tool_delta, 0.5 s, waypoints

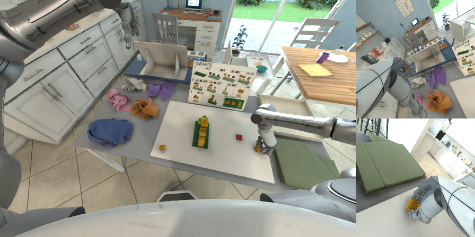R 487 692 300, 0 100 0, 31 0 -95, 26, tips 15 30 134, 26 72 135, 7 72 135, -11 44 69. L -180 209 548, 0 100 0, 6 0 -100, 104, tips 9 10 133, 25 -112 135, 6 -113 135, -11 -113 131. Base. Camera 724, 0 81 59, 100 0 0

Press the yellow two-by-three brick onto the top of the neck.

R487493471500500510485t502530489i498484495m499485494r500501494 L499500500 B500500500
